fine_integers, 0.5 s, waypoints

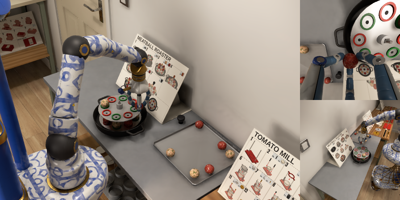R 496 166 144, -1 0 -100, 53 85 0, 34, tips 0 -24 146, 22 13 147, -22 12 146. Base. Camera -262 -990 1235, 46 65 -61, 82 -58 0
49595,16564,14385,-8596,-30100,11,3407,0,-2450,14615,2235,1298,14659,-2167,1197,14603,0,0,0

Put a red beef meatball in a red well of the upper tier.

45586,33674,16433,-8353,-30124,26,1857,0,-1758,14386,1334,599,14259,-1268,897,14303,2,0,0
